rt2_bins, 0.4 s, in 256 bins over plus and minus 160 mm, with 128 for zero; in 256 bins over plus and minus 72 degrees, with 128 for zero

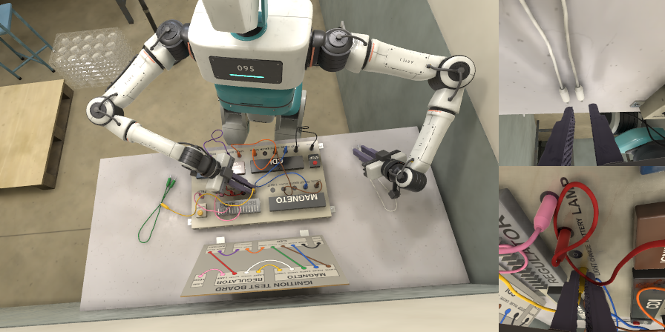R 398 27 55, 8 67 -73, -99 12 0, 9. L 192 406 47, -63 -37 -69, 51 -86 0, 21. Base. Camera 666 150 1017, -34 -14 -93, -16 98 -9

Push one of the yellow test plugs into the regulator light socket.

0 128 127 130 128 128 128 212 128 128 128 128 128 128 212 128 128 128
